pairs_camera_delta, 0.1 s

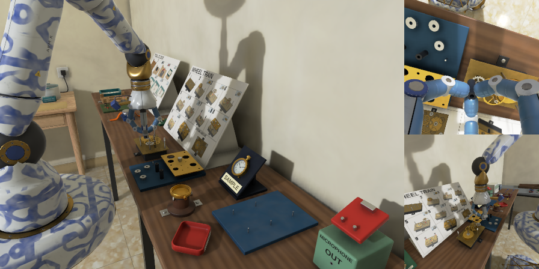R -186 -3 898, 1 93 38, -20 -37 91, 7, tips 0 -12 132, 10 6 132, -10 5 132. Base. Camera 1303, -1 -92 -38

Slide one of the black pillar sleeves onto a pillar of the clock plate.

position x=-22 y=-13 z=+33 rotation rx=-0.1 ry=-6.5 rz=-2.7 grip=-7 thumb thumb_x=+0 thumb_y=+3 thumb_z=-2 index index_x=-5 index_y=-2 index_z=-3 middle middle_x=+4 middle_y=-2 middle_z=-2 | base forward=+0 left=+0 turn_left=+0.0
